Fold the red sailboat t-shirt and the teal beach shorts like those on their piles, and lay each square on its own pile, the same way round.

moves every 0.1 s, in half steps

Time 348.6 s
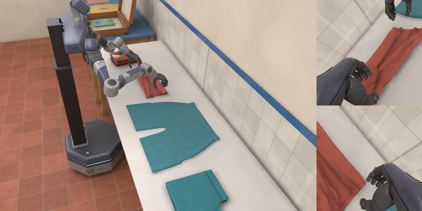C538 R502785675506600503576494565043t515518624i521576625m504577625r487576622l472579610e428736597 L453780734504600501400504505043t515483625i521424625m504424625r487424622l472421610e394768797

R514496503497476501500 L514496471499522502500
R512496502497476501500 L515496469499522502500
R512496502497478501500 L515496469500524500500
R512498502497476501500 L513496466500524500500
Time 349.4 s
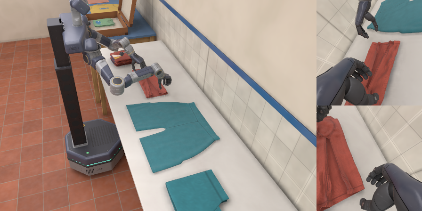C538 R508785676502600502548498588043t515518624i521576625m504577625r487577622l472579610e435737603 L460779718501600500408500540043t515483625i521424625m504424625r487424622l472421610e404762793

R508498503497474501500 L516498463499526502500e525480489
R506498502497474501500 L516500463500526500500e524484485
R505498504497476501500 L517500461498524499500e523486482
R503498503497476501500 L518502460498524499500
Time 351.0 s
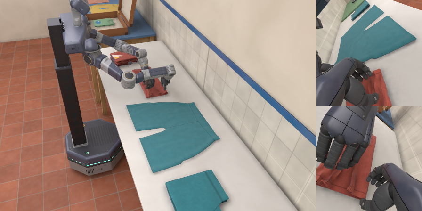C538 R510791681500600500480500598043t515518624i521576625m504577625r487577622l472579610e451738621 L477790682500600500455500589043t515483625i521424625m504424625r487424622l472421610e421751768

R496512511500484500500 L513516468500516500500
R494510511500486500500 L512516470500516500500
R494510511501486498500 L512514470499514497500
R496508507500488500500 L508512475499512497500
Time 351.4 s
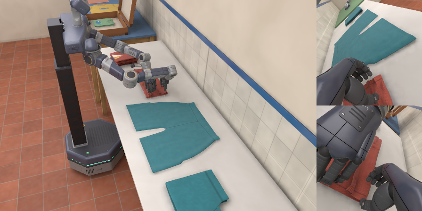C538 R510794683500600500469500595043t515518624i521576625m504577625r487577622l472579610e453739625 L480794675500600500466500594043t515483625i521424625m504424625r487424622l472421610e423749759

R496504505500492500500 L503506486
hold
L497498501500500500500
hold
hold
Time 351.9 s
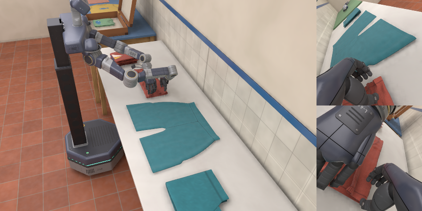C538 R510794684500600500467500594043t515518624i521576625m504577625r487577622l472579610e454739627 L481794674500600500468500595043t515483625i521424625m504424625r487424622l472421610e423748756

R497502503t500504500i500497500m500496500r500497500l500497500 L497502503t500496500i500503500m500503500r500503500l500503500
R496508505t500505500i500498500m500499500l500496500 L496508505498500499500t500494500i500502500m500501500
R496512507502500501500t500503500i500498500m500497500r500497500l500499500 L496512507t500497500i500503500m500503500l500501500
R496512507t500504500i500498500l500499500 L496514507t500494499i500503500l500501500
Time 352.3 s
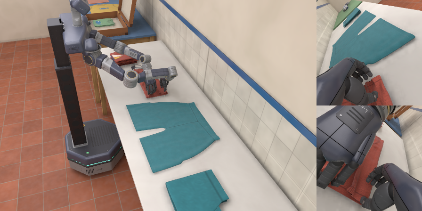C538 R510796684500600501467499594037t515522624i521574625m504574625r487574622l472576610e454740627 L481796674500600499468501595037t515478625i521427625m504426625r487426622l472424610e422750757

R496512505502500501500t500510498i500494499m500496499 L496514505498500499500t500501500i500501500
R495514503t500499500i500499500m500499500e503502505 L497514503
R495516503502500501500 L497516503
R497514501 L495516503
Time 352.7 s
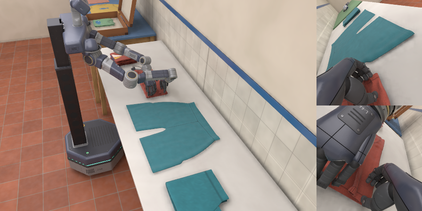C538 R509800685499600502467498594033t515524624i521571625m504572625r487573622l472576610e454741628 L481800675500600499468501595036t515479624i521428625m504428625r487426622l472424610e421752757

R497514501 L497516501
R497514501i500501500 L497514501
R497512501 L497512501
R497508501 L497510501
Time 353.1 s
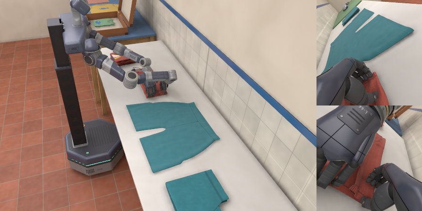C538 R509803685499600502467497594036t515521624i521572625m504572625r487573622l472576610e454742629 L481803675500600499468501595036t515479624i521428625m504428625r487426622l472424610e421753757

R498506499
R498506499r500497500l500497500 Lt500499500r500503500l500503500
R497506501t500506500i500497500m500498500r500494500l500494500 L497506503500500500500t500493499i500503500m500501500r500507500l500507500
Rt501512498i500494499m500497499 Lt501486497i500507499m500503499
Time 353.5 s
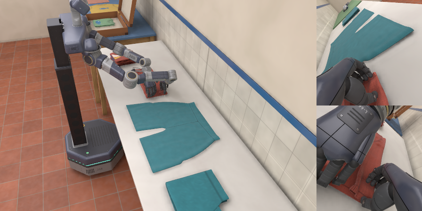C538 R509803685499600502467498594033t515523624i521571625m504571625r487569622l472571610e454743629 L481803675501600498468502595032t515476624i521429625m504429625r487431622l472429610e421753757

R497506503t501517496i499492498m500495499l500496500 Lt501482496i499509498m500505499
Rt501515496i499492498m500495499r500497500l500497500 L497504503t501486496i499508498m500505499r500503500l500502500
R495502503m500496500l500497500 L496504505t501491498i500505499m500504500r500503500l500503500
R495502503t500505499i500496500m500497500r500497500l500497500 Lt501495499i500504500m500504500r500503500l500503500
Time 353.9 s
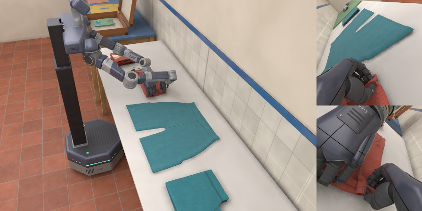C538 R509804686499600503467497594010t516539620i520563623m504565624r487565622l472567610e454743629 L481804675501600498468502595010t516461621i521438623m504434624r487435622l472433610e420754757

Rt500503500i500496500m500497500r500497500l500497500 L496502505i500503500m500504500r500503500l500503500
R497500501t500504500i500496500m501497500r500497500l500497500 L496502505t500496499i500504499m500504500r500503500l500503500
Rt500504499i500496499m501497500r500497500l500497500 L496502505t500495499i500504499m500504500r500503500l500503500
R497502503t500505499i500495499m500496500r500497500l501497500 L496504505i500504499r500503500l500503500
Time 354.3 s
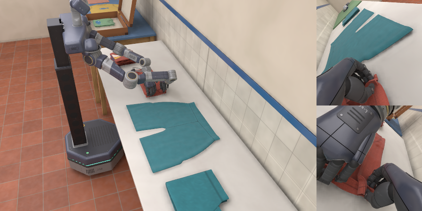C538 R509804686499600503467497594006t516541621i520561624m504563624r487561622l472563610e454743629 L480803676501600498468502595005t516459621i521440624m504437624r487439622l472437610e420754758

L496504505t501495499m500503500
Rt500505499i500495499r500498500l500498500 L496502507i500505499m500503499r500502500l500502500
R495502503t500506498i500495499m500497500r500498500l500498500 Lt501494498m500503499r500502500
Rr500498500l500498500 L496504505i500505499r500502500l500502500
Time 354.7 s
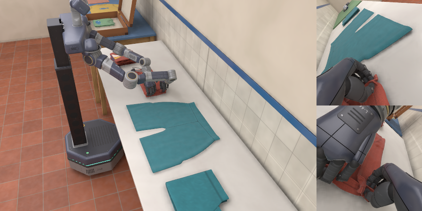C538 R509804687499600503467497594003t516541621i521560624m504560624r487559622l472561610e454743629 L480803676501600498468502595003t516458621i521441624m504440624r487441622l472439610e420754758

Ri500494499m500497500r500498500 Lm500502500
R497502503t500507498m500497499l500498500 L494502504m500502500r500502500
Rr500499500 Lt501494498i499505499m500503500
R497502503t500508497i500494498m500496499r500498500l500498500 L496504505i499506499l501501500
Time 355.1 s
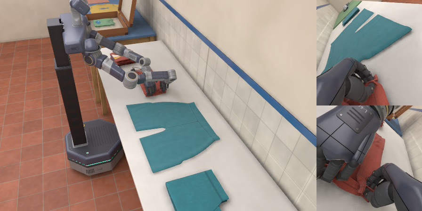C538 R509803687499600503467497594003t516541622i521559625m504560624r487557622l472559610e454743630 L480803677501600498468502595002t516458621i521441624m504441624r487442622l472440610e420754759

L496504505t501493498r500502500
R495502503 L496504507t501492498i500506498m500503499l500502500
Rt500509497i500493498 Li500507498r500502499
Lm500503499
R497502501 Lt501491497m500504499r500502500l500501500
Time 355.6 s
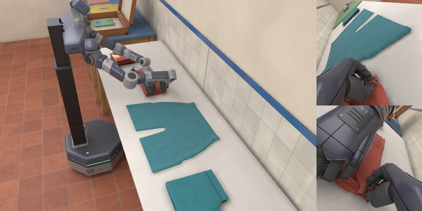C538 R509803687499600503467497594002t517541622i521559625m504559624r487556622l472558610e454743629 L480803677501600498468502595001t516458622i521442625m504441624r487444622l472443610e420755759

Rm501496499r500499500l500499500
Li500508497l500501500
Lm500504499r501502499
Rt500510497 Ll500501500
hold
Ri499492498
Rr500499500l500499500
R495502503t500510496m500495498 L499502504
R494496504498500499500t500511496i500491497 L497496508
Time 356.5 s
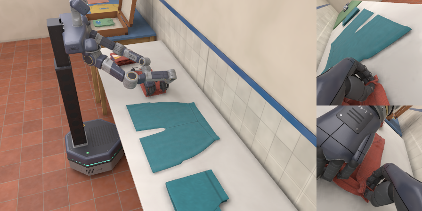C538 R509803688499600503467497594002t517541622i521559625m504558625r487554622l472556610e454743629 L480803677501600498468502595001t515458622i521442625m504442625r488445622l472444610e420754759

R496488505r500499500l500499500 L495488509500500500500
R496480507498500499500 L495480509t501490497
R493474508498500499500 L495474509498500499500m500504499e504490514
R493472508496500499500 L494472511t501490496r500501500
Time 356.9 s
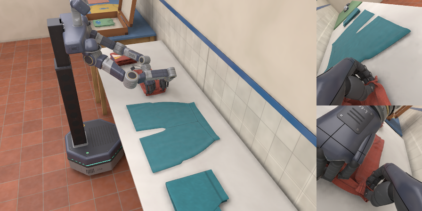C538 R508801689499600501467499594002t517541623i521559625m504558625r487553622l472555610e454742629 L479801678501600498468502595001t515458622i521443625m504442625r488446621l472444610e420754762

R495472509 L492472510498500499500t501490496i499508498r500502500l500501500
R495472509498500499500e504482499 L493472508496500499500m501505498
R495474509498500499500e504480499 L495474509t501489496
R496478507 L496478507i500509497l500501500
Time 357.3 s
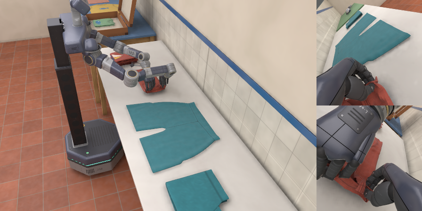C538 R508794690500600499467501595002t517541623i521559625m504558625r487553622l472555610e455738628 L479794681502600496468505594001t515458623i521443625m504443625r488447622l472445610e420753765

R494482506498500499500 L496482505m500505498r500501500
hold
R497496501 L497496503
L497498501498500499500t501488495
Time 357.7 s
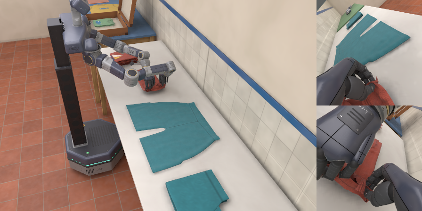C538 R507792691500600498467502595002t517541623i521559625m504558625r487553622l472555610e455737628 L478792681502600496468504595000t515459623i522444625m504443625r488448622l472446610e421752766

hold
hold
hold
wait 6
R494488504498500499500 L496488507
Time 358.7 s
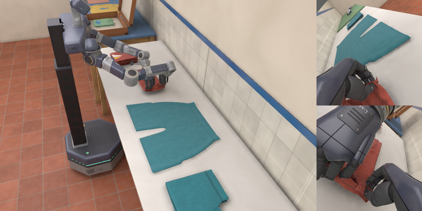C538 R507792691500600498468502595002t517541623i521559625m504558625r487553622l472555610e455737628 L478792681502600495468505595000t515459623i522444625m504443625r488448622l472446610e420752766

R492480510496500499500 L492480510
R491474514497500497500 L492474512498500499500
R491474516497500497500 L491474514
R491472516496500499500 L490474518498500499500
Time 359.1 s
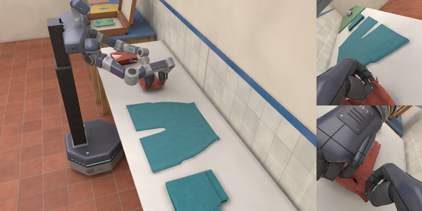C538 R506787694502600495468505594002t517541623i521559625m504558625r487553622l472555610e455735627 L477786684502600494468506594000t515459623i522444625m504443625r488448622l472446610e420752769

R490472518496500499500 L490472518496500499500
R487472519496500499500 L489472520
R489472522496500499500 L489472522498500499500
R488472523496500499500 L490472524
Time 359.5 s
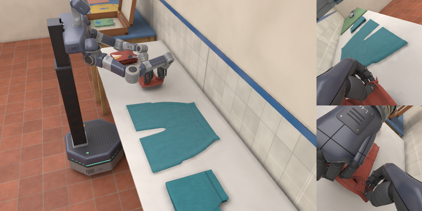C538 R504781698502600492468508594002t517541623i521558625m504558625r487553622l472555610e457732628 L475781688503600492468508594000t515459623i522444625m504443625r488448622l472446610e419752773

R487472525494500498500e509476511 L487474525496500499500
R486472529494500498500 L487474527494500498500
R485474531496500499500 L485474531496500499500e492498529
R485474533496500499500 L487474534496500499500
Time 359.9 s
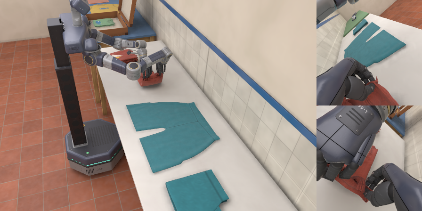C538 R502775704504599489468512594002t517541623i521558625m504558625r487553622l472555610e458727631 L473775694504599489468512594000t515459623i522444625m504443625r488448622l472446610e417752779

R486476535494500498500 L486476535496500499500
R485478537494500498500 L485478537494500498500
R484480541494500498500 L484480541494500498500
R484482541494500498500e511482531 L484484543494500498500
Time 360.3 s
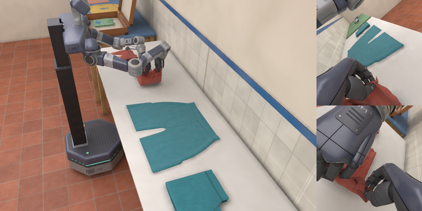C538 R499771711505599485468516593002t517541623i521558625m504558625r487553622l472555610e461724636 L471771701505599486468515593000t515459623i522444625m504443625r488448622l472446610e414754786

R482486542495500496500e511480531 L484486543494500498500
R481488544495500496500 L484488543
R481488544494500498500 L482490542496500499500
R483492545496500499500 L483492545494500498500
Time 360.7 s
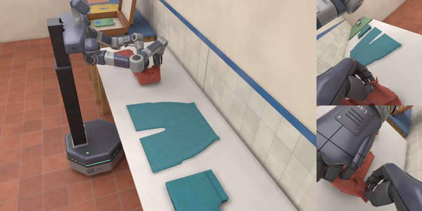C538 R496768722506598480468521593002t517541623i521558625m504558625r487553622l472555610e463720643 L467768712507598481468520593000t515458623i522444625m504443625r488448622l472446610e408757792

R483496545496500499500 L482494547494502498500
R483498545494500498500 L483498545494502498500e468516527
R481500544492500497500e506486544 L481502544492500497500e465518524
R481504544493500496500e504488546 L481506544492500499500e462522519
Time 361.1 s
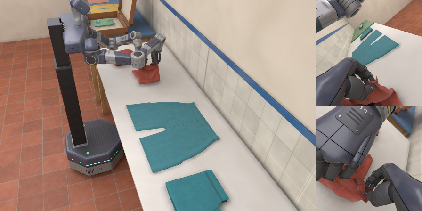C538 R492768731508597476469526591002t517541623i521558625m504558625r487553622l472555610e464718652 L464768722509597476469526591000t515458623i522444625m504443625r488448622l472446610e400762798

R481508544493500496500e503494547 L483508545494500500500e463522515
R482512542494500498500e501498549 L484512543494500498500e462522513
R484514541494500498500 L484514541494500498500
R484514541494500498500 L484516541494500498500
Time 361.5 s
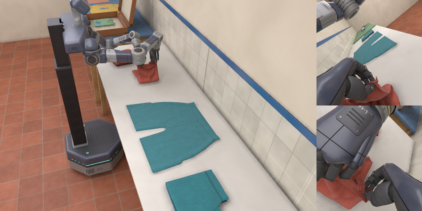C538 R489771741510595471469531590002t517541623i521558625m504558625r487553622l472555610e465717662 L460771731510595471469530590000t515458623i522444625m504443625r488448622l472446610e392767800

R483516539494500498500 L485516539494500498500
R484518537493500496500 L485516537494500498500
R485518533495500496500 L486516535494500498500
R485520533494500498500 L487520532494500498500
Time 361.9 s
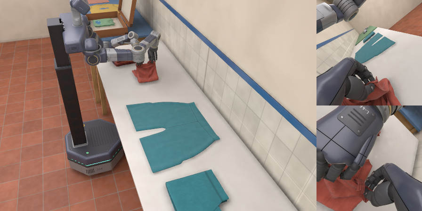C538 R486775749511594466470535589002t517541623i521558625m504558625r487553622l472555610e464718671 L458775739512594467470535588000t515458623i522444625m504443625r488448622l472446610e383772801

R488522530494500498500 L488524530494500498500
R488524530496500499500 L488524530496500499500
R489524526497500497500 L489524528496500499500
R488526523495500496500e489506539 L490526524496500499500
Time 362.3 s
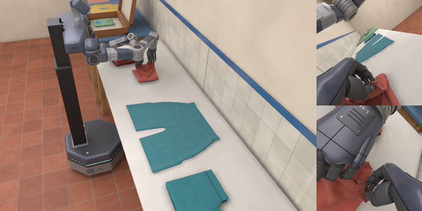C538 R484781755513592463470539587002t517541623i521558625m504558625r487553622l472555610e462720680 L456781746513592463470539587000t515458623i522444625m504443625r488448622l472446610e377776799

R489524522e490504537 L489526520496500499500
R492522518496500499500 L490524518496500499500
R493524515 L492524516
R493524515498500499500 L493524515498500499500e487504500
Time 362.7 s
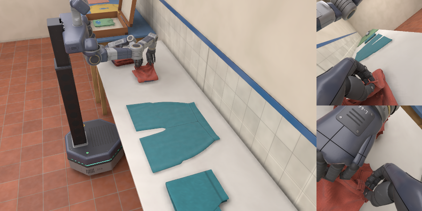C538 R483787760513591460471542586002t517541623i521558625m504558625r487553622l472555610e459722687 L454786750513591461470542586000t515458623i522444625m504443625r488448622l472446610e372779797

R494522513498500499500 L494522513496502499500
R492522510497498497500 L494522511
R494520506 L495520509498500499500
R497510503 L497512503
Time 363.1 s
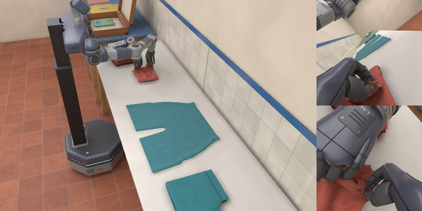C538 R482791762515590458471544585002t517541623i521558625m504558625r487553622l472555610e457724691 L453791752514590458471544585000t515458623i522444625m504443625r488448622l472446610e369780796

L498502499
R499498497
hold
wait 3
R497498495 L501500498
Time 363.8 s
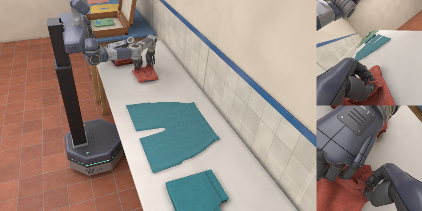C538 R482791762515590459471544585002t517541623i521558625m504558625r487553622l472555610e457725691 L453791752514590458471544585000t515458623i522444625m504443625r488448622l472446610e369780796

hold
L499498497
hold
hold
R498502499 L498502499
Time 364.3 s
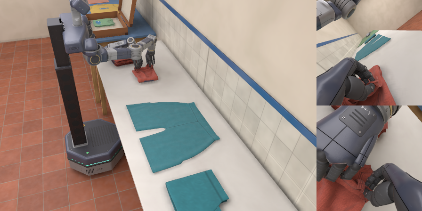C538 R482791762515590459471544585002t517541623i521558625m504558625r487553622l472555610e457724691 L453791752514590458471544585000t515458623i522444625m504443625r488448622l472446610e369780796

R497506501497502501500 L497506501
R495508503 L497508503498500499500
R494508504498500499500 L495510503
R495510503 L495510503
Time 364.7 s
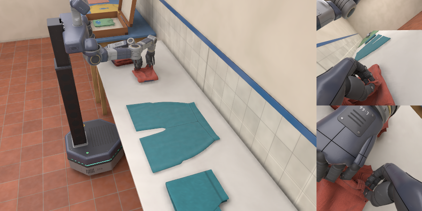C538 R481793763514589457471545584002t517541623i521558625m504558625r487553622l472555610e456725693 L453793753514589458471545585000t515458623i522444625m504443625r488448622l472446610e369781795

R495510503 L495510503499500497500
R495510503499500497500 L496510505
R494510504 L496510505498500499500
R494510504498500499500 L496510505
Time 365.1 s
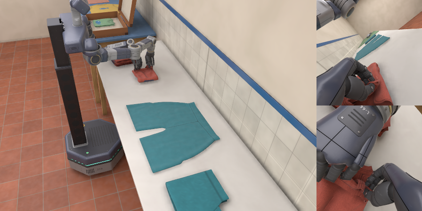C538 R481796764515589456471546584002t517541623i521558625m504558625r487553622l472555610e455727695 L452795754515589457471546584000t515458623i522444625m504443625r488448622l472446610e367782794

R495510503 L495510503
R496508501 L496508501
R496506501 L497506501498500499500
hold
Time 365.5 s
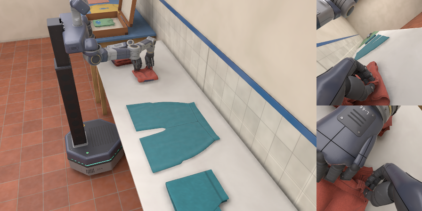C538 R480798765515588456471547584002t517541623i521558625m504558625r487553622l472555610e454728697 L452797755515588456472547584000t515458623i522444625m504443625r488448622l472446610e366782793

L498500499
hold
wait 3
R498498499t500507497i499495498m500498499r500502500l500502500 L498498499502500501500t501493498i499505498m500502499r500498500l500498500
Rt499496500i500502499m500503500r500508500l500506500 Lt500504500i499497499m500496499r499492500l499492500
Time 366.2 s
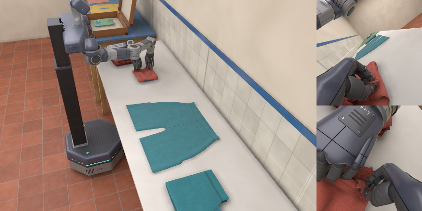C538 R480798765515588456471547584002t517541623i521558625m504558625r487553622l472555610e453728697 L452797756515588456471547584000t515459623i522443625m504443625r488447622l472446610e366782794

R496496499t498488501i500507500m500507500r500507499l500508500 L498498499t500512501i499492500m500492500r500489500l500491500
Rt498487502i500508501m500508501r500508500l500510500 L498498499t500514501i500491500m500492500r500492499l501489500
R499496497502500501500i500506501m500505501r500507500 Li500493501r500493500l500493500
Rt500496501i500502500l500505500 L498498499502500501500t500504501i500497501l501496500
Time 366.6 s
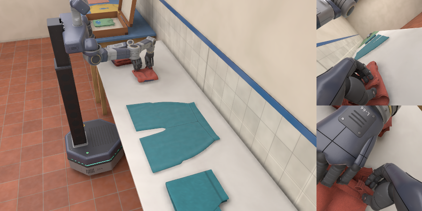C538 R480798765515589456471546584022t515528624i521566626m504566626r487564622l472566610e454728697 L452797756515589456471547584022t515472624i521434625m504434625r487436621l472433610e366782794

R498498499 L498498499
L498498499i500501500
R496498499502500501500t500501500 L498498499
R494498504504500501500 L496498505502500501500
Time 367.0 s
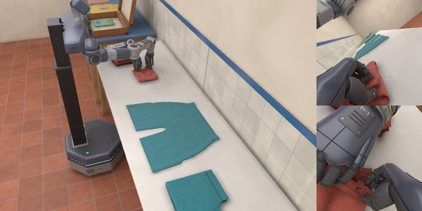C538 R480797766515589457471546584023t515527625i521566625m504566626r487566621l472568610e454728697 L451797756515589457471546584023t515472625i521434626m504434625r487434622l473432610e366782794

R494498511506500502500t501500500r500501500 L494498513504500501500l500499500
R492498516506500502500 L492498516506500502500
R490498518506500502500t500499500m500501500l500501500 L492498518506500502500i500499500r500499500
R490498518508500503500 L492498518506500502500
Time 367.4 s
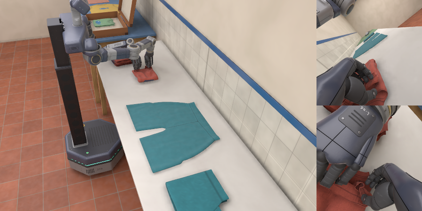C538 R479797769513591460471542586023t515528625i521566625m504566626r487567621l472568610e452728699 L450797759514590459471543586023t515472625i521434626m504434625r487434622l473431610e366781795

R492496516509500503500i500501500 L492496518506500502500t500501500
R492496518509500503500 L492496518508500503500
R490498518509500503500r500501500e496496507 L492496518508500503500m500499500l500499500
R490496518512500502500e501500498 L492496518509500503500
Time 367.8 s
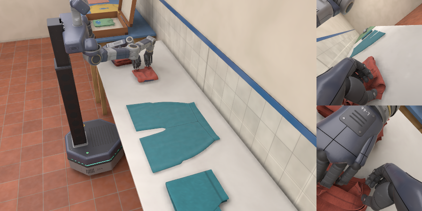C538 R477797775511594467470535589025t515527625i521567625m504567626r487567622l472569610e452729700 L448797765512593464470538588025t515473625i521433626m504433625r487433622l473431610e366780797

R492492516512500502500t500499500m500501500l500501500e501504498 L492494518512500502500t500501500i500499500r500499500
R493490515513500504500 L491492516513500504500
R491490514513500504500i500501500r500501500 L491490514513500504500i500499500m500499500l500499500e503486522
R494488511513500504500t500499500 L494488513511500504500
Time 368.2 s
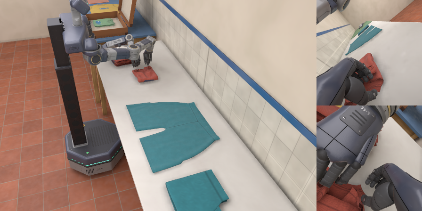C538 R475796779508597476469526591026t515526625i521567625m504568626r487568622l472570610e453729698 L447795769509596473469528591026t515474625i521432626m504433625r487432622l473430610e366778801

R493486508511500504500i500501500m500501500l500501500 L496486511511500504500t500501500i500499500r500499500l500499500
R494484506511500504500i500501500 L496484507511500504500
R496480505511500504500t500499500i500501500m500501500r500501500l500502500 L497480503511500504500t500501500i500499500m500499500r500499500l500499500
R497476503509500503500 L497478503509500503500
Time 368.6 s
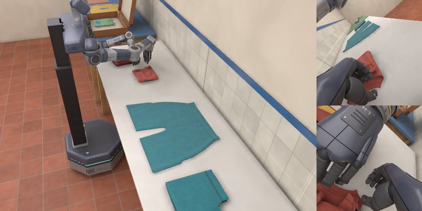C538 R474793782505599484468517593028t515526625i521568625m504569626r487569622l472571610e454730695 L446792772506598481468520593028t515475625i521431626m504432625r487431622l473429610e367775804

R497474501508500503500t500499500i500501500m500501500 L497476503508500503500t500501500i500499500m500499500r500499500l500498500
R497474501508500503500t500499500 L497474501508500503500
R496474499509500503500t500499500i500501500r500501500 L498474499508500503500t500501500i500499500m500499500
R496476499508500503500 L499476497508500503500
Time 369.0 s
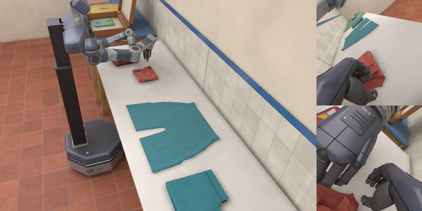C538 R474788783504599489468511594030t515525625i521569625m504569626r487570622l472572610e456729692 L446788773505599486468514594030t515475625i521431626m504431625r487430622l473428610e370772807

R499480497506500502500 L499478497506500502500
R499486497 L499486497504500501500
hold
hold
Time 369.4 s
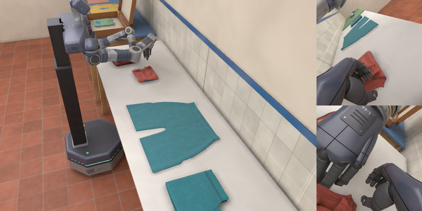C538 R474784783503600493467508594030t515524625i521570625m504569626r487571622l472572610e457729691 L446784773503599490468510594030t515476625i521430626m504430625r487430622l473428610e371770809

hold
R501500490504500501500i500499500r500499500l501500500 L501498492504500501500t500497500i500502500r500503500l500503500
R505500485508500503500e508506477 L503498484508500503500t501492499i500504499m500502500
R509498480511500504500e511508472 L508498477509500503500t500497500i500502500m500501500
